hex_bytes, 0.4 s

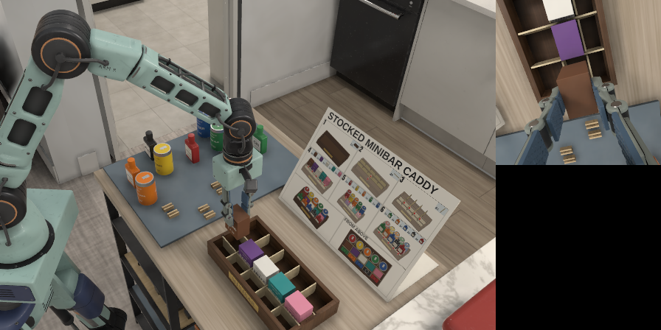R -7 878 799, 0 100 0, -81 0 -59, 36. Base. Camera 1909, 1 67 74, 100 -2 0

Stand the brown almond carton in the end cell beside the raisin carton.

7F97F98E680180081CCDD800800800
